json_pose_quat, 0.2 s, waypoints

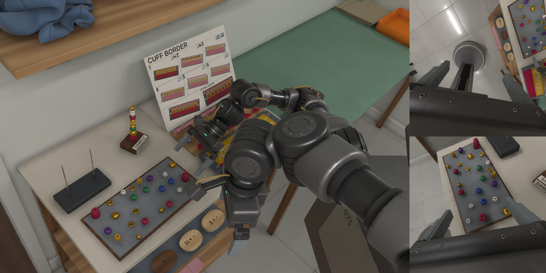R 410 -473 117, 61 37 -71, 51 -86 0, 110. L 383 -56 446, 0 0 -100, 0 -100 0, 110. Base. Camera 536 291 1060, -15 -67 -73, -99 9 12
{"right": {"position": [0.410, -0.473, 0.117], "rotation": [0.104, -0.890, -0.245, -0.369], "gripper": 0.110}, "left": {"position": [0.383, -0.056, 0.446], "rotation": [0.000, -1.000, 0.000, 0.000], "gripper": 0.110}, "base": [0.000, 0.000, 0.000]}

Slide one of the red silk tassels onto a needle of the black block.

{"right": {"position": [0.410, -0.474, 0.111], "rotation": [0.105, -0.890, -0.245, -0.369], "gripper": 0.070}}
